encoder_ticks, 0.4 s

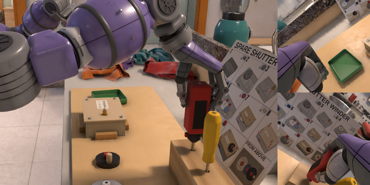R joints 115 46 -66 78 -117 76 -151, 673 -275 195, 0 0 -100, 100 0 0, 36, tips 16 21 124, 21 72 125, 4 72 125, -13 71 122. L joints 63 56 -12 131 53 -98 40, 474 268 150, 1 0 -100, -100 0 -1, 0, tips 21 -44 80, 17 -47 124, 6 -44 74, -10 -40 66. Torso joints 355. Base. Camera 414 -905 445, 19 92 -33, 98 -19 3
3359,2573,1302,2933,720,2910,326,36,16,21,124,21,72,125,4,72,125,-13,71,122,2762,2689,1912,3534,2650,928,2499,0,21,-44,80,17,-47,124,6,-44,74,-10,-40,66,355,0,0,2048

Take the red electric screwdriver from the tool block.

3359,2573,1302,2933,720,2910,326,21,20,61,108,20,47,117,5,58,121,-12,64,120,2762,2689,1913,3535,2649,928,2499,0,22,-44,81,17,-48,125,6,-44,74,-10,-40,66,355,0,0,2048
